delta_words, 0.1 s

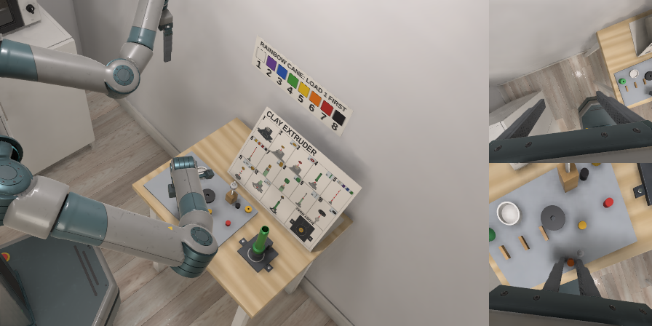R -27 1407 779, 0 100 0, 22 0 -98, 30. L -152 1123 1270, 0 100 0, 52 0 -85, 128. Base. Camera 1434, 11 81 58, 99 -13 0

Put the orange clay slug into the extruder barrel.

R right 0 close 22 L right 0 tipaway 0 B500500500
